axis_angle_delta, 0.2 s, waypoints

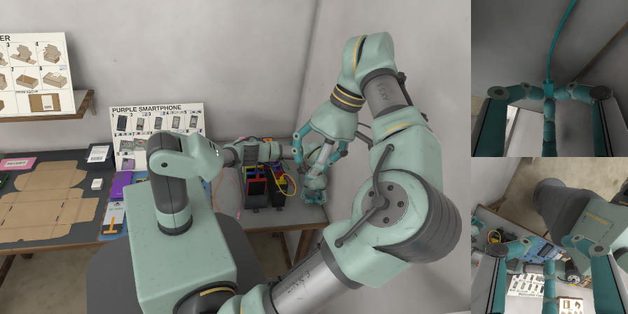R 325 0 564, -26 3 -97, -96 11 26, 44, tips 0 -30 147, 26 15 147, -26 15 147. L 629 280 20, 6 -24 -97, 73 67 -12, 12, tips 0 16 133, 13 -9 133, -9 -5 130. Base. Camera -3 -388 1002, 28 70 -66, 93 -36 2

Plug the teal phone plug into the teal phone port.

right position: 0.0 -0.1 0.0; gripper: 4.4; thumb: 0.0 0.0 0.0; index: 0.0 0.0 0.0; middle: 0.1 0.0 0.0
left position: -1.1 0.0 10.2; rotation: 0.24 -0.02 -0.97 10.8; gripper: 0.0; thumb: 0.0 -0.3 -0.2; index: -0.3 0.5 -0.2; middle: 0.0 0.0 0.0
base: 0.0 0.0 -0.1
